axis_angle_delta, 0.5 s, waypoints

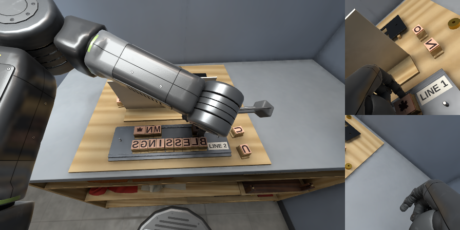R 388 -403 1106, 0 0 -100, 99 17 0, 25, tips 15 19 124, 15 75 125, 7 43 74, -10 40 66, -22 39 59. L 402 -37 904, -3 -1 -100, -99 -17 3, 18, tips 14 -24 124, 15 -69 125, 7 -45 63, -10 -43 56, -22 -41 51. Base. Head 7 42. Camera 147 7 1272, 63 9 -77, 12 -99 -2

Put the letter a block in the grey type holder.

right position: 0.0 0.0 0.0; gripper: 2.5; thumb: 0.0 0.0 0.0; index: 0.0 -0.1 0.0; middle: 0.0 0.0 0.0; little: 0.0 0.0 0.0
left position: 0.0 0.1 0.2; rotation: 0.13 0.99 0.10 0.1; gripper: 2.2; thumb: 0.1 0.3 0.0; index: 0.0 -0.3 0.0; middle: 0.0 0.2 0.8; ring: 0.0 0.3 0.8; little: 0.1 0.2 0.7
base: 0.0 -0.1 0.0
